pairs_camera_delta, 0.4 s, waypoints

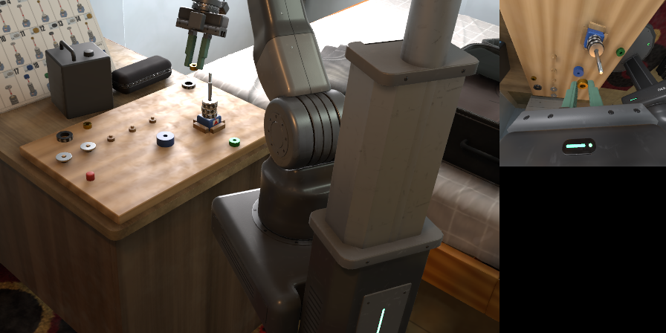R -131 -244 1441, -22 96 17, 93 26 -27, 20. Base. Camera 797, 6 -83 -55

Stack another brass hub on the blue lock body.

position x=+39 y=-5 z=-3 rotation rx=-0.1 ry=-2.4 rz=-2.2 grip=-19 | base forward=+0 left=+0 turn_left=+0.0
